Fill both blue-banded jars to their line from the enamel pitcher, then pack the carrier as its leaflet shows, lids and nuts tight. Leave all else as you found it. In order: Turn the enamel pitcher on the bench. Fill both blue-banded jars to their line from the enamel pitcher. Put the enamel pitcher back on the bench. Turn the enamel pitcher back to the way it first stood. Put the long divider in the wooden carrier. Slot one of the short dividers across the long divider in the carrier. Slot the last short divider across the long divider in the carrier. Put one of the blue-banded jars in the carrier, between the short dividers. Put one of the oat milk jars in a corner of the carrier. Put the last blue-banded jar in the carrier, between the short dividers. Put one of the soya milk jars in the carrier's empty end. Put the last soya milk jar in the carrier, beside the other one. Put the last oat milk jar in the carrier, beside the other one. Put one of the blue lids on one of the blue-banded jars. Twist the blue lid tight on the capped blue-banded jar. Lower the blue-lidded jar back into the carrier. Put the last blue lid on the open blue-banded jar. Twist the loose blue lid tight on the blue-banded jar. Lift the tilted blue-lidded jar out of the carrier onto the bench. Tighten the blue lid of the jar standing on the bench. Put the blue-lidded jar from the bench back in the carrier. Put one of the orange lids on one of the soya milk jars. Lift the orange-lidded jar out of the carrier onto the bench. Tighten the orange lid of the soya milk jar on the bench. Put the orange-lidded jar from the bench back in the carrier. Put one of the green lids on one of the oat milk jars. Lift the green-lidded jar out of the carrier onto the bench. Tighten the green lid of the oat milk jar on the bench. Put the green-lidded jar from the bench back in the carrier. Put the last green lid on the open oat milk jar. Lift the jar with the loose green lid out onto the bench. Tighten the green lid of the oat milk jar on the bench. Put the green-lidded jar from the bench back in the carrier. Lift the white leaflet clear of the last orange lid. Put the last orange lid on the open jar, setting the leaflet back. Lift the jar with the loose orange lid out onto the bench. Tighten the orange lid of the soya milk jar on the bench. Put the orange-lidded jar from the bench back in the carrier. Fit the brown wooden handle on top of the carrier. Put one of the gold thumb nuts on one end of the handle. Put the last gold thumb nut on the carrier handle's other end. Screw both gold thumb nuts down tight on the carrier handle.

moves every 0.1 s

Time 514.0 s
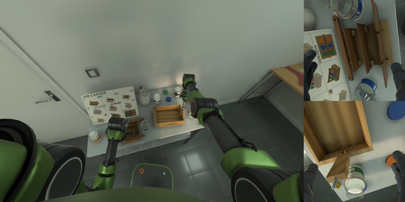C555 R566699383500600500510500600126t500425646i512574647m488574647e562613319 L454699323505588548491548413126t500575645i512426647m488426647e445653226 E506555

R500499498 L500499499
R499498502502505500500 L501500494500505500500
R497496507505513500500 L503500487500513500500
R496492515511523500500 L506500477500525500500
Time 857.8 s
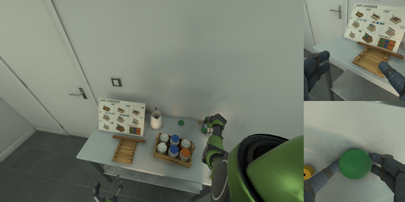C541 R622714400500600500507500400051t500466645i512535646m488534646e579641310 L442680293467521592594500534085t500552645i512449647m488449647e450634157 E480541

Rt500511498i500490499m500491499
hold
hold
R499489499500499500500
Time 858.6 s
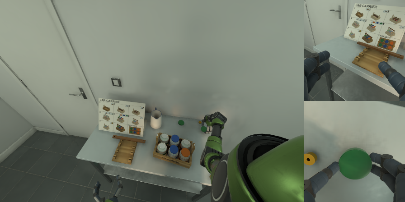C541 R616707398501600500514500401051t500466645i512534647m488534647e575644306 L441680293466521592594500534085t500552645i512449647m488449647e450634157 E480541

R433469485498475500500
R428469484498473500500
R427469483498472500500
R427469482499471500500
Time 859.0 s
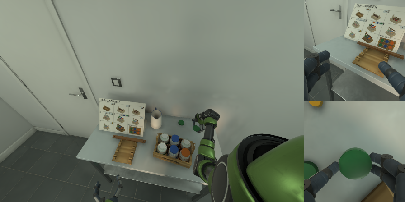C541 R594696394502600499544498410051t500466645i512534647m488534647e566650300 L442680293466521592594500534085t500552645i512449647m488449647e450634157 E480541

R428469482499471501500
R428469482499471501500
R428470482500471501500
R427471480500471501500
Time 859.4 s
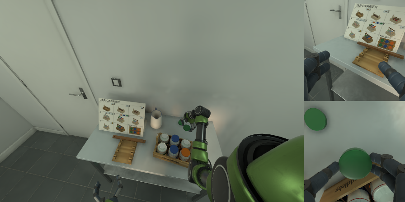C541 R569686388503600499571497430051t500466645i512534647m488534647e558654296 L442680293466521592594500534085t500552645i512449647m488449647e450634157 E480541

R427473478500471501500
R427478474500472501500
R427483471500472502500
R429489467500473502500
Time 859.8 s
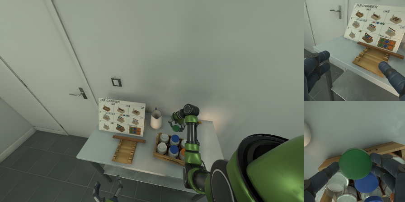C541 R545678379503600501590498457051t500466645i512534647m488534647e552655292 L442680293466521592594500534085t500552645i512449647m488449647e450634157 E480541

R434495466500475502500
R451504473500482502500
R470511483499489502500
R487511492
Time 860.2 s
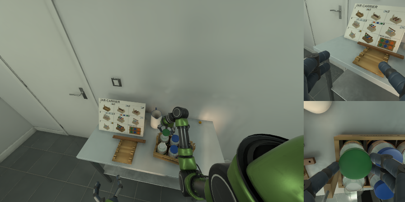C540 R526678370501600502598499479051t500466645i512534647m488534647e548657287 L442680294467521592594500534085t500552645i512449647m488449647e451634157 E480541

hold
R499502499
hold
hold
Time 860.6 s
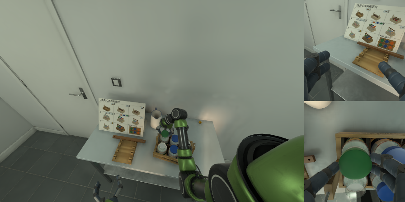C541 R525680369500600501598500481051t500466645i512534647m488534647e547657286 L442680293467521592594500534085t500552645i512449647m488449647e450634157 E480541

hold
hold
hold
R501500499
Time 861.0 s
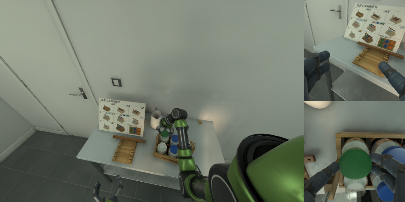C540 R525680370500600501598500481051t500466645i512534647m488534647e547657286 L442680293467521592594500534085t500552645i512449647m488449647e450634157 E480541

hold
hold
hold
R500504499501499500500
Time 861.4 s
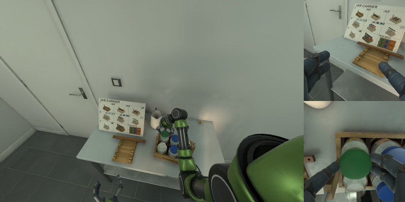C541 R525680369500600501598500481051t500466645i512534647m488534647e547657286 L442680293467521592594500534085t500552645i512449647m488449647e450634157 E480541

R500508499501499499500
R500510499
R500509499
R500509499
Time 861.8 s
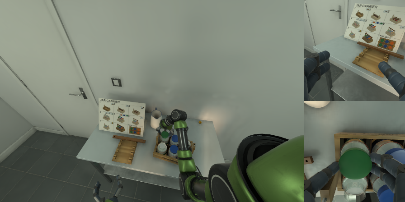C541 R525683369501600501598500482051t500466645i512534647m488534647e547658285 L442680293467521592594500534085t500552645i512449647m488449647e450634157 E480541

R500509499
hold
hold
hold
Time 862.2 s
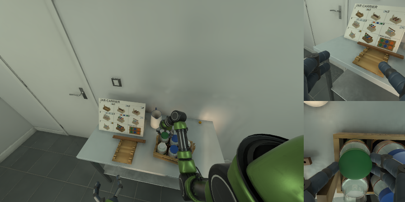C540 R525685370501600502598500482050t500466645i512534647m488534647e547658284 L442680294467521592594500534085t500552645i512449647m488449647e450634158 E480541

hold
Rt500514497i500487497m500489498 L506502508501504500500
R500502499500501500500t500525493i500478494m500480495 L513505518501510500500
R500502500500508500500t500534488i500471491m500472492 L524510533502518500500
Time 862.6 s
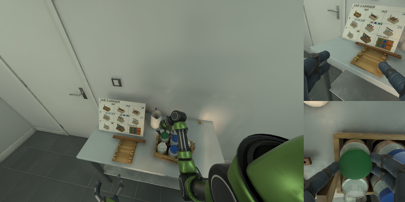C540 R525685370501600502598499481050t500467645i512534646m488533646e547658284 L444681296470520593595500530086t500552645i512449647m488449647e452636160 E480541

R500502500500518500500t500534487 L532515543501525500500
R500501500500530501500t500534487i500471491m500472492 L539518551500531500500
R500501500500539501500 L541521555499535501500
R500501500500544501500 L543522557499538501500
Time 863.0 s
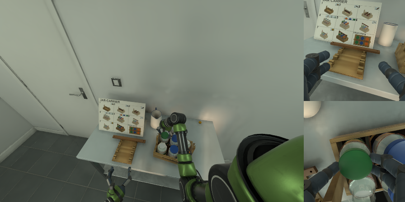C540 R525685370501600501589500454048t500468645i512533646m488533646e547659280 L456686312501519598600500499086t500552645i512449647m488449647e454648177 E480541

R500500500500545500500 L543522557499540501500
R500500500501539500500 L542521555499540501500
R500498500501531500500 L540520552498539500500
R500487499501519500500 L533516542498533500500
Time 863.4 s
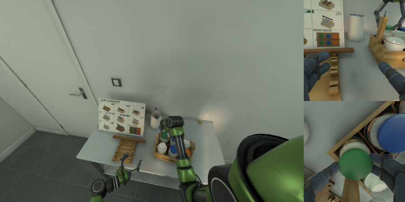C541 R525685370501600500559499419048t500468645i512533646m488533646e547660275 L472694330544520588589501455086t500552645i512449647m488449647e448660208 E480541

R500474499 L524511531499525500500
R500457499 L514506516499515500500
R500447498
R500441497
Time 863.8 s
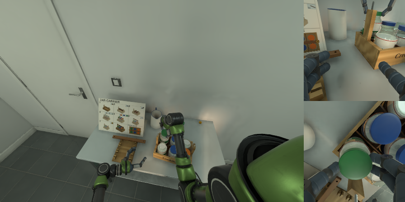C541 R525675369501600501552500415048t500467645i512533646m488533646e546659277 L478697338563520575577500436086t500552645i512449647m488449647e444661225 E480541

R500441498
R499445500501497499500
R496452505502493498500
R488469513505481495500 L500500500
